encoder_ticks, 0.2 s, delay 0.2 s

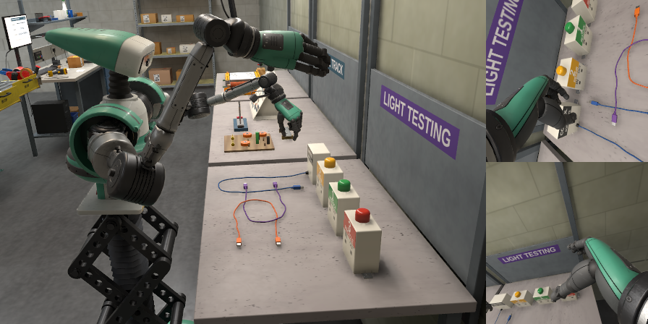R joints 84 67 -21 87 -90 82 -127, 493 -374 591, 38 72 -57, 92 -36 16, 96, tips 15 -12 123, 21 106 124, 4 106 125, -13 107 122, -28 104 102. L joints 67 51 -46 92 72 -80 -20, 563 261 224, 6 22 -97, -69 71 12, 20, tips 15 -22 125, 15 -71 125, 6 -43 74, -10 -41 66, -21 -39 60. Torso joints 322. Base. Camera 350 -1302 733, 2 93 -36, 100 -4 -4
3005,2815,1812,3036,1021,2980,602,96,15,-12,123,21,106,124,4,106,125,-13,107,122,-28,104,102,2805,2634,1523,3096,2868,1134,1826,20,15,-22,125,15,-71,125,6,-43,74,-10,-41,66,-21,-39,60,322,0,0,2048

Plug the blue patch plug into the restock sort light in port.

3005,2815,1812,3036,1021,2980,602,96,15,-12,123,21,106,124,4,106,125,-13,107,122,-28,104,102,2645,2698,1525,3155,2883,1378,1518,20,15,-22,124,15,-71,125,6,-43,75,-10,-40,66,-22,-39,60,322,0,0,2048
